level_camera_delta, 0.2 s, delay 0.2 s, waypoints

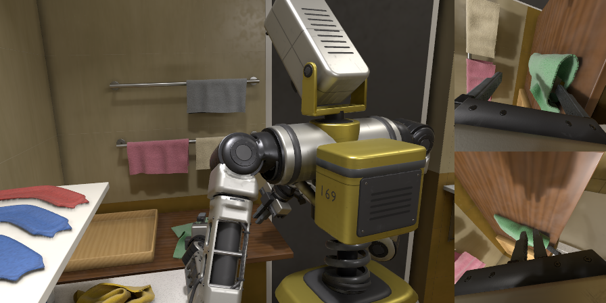R 90 463 1002, -54 78 32, 31 53 -79, 12. L -93 493 961, 0 19 98, 0 98 -19, 110. Base. Camera 571, -1 23 97, 100 3 0

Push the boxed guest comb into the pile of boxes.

R425517475491491508488 L501500499500501501500 B501500500
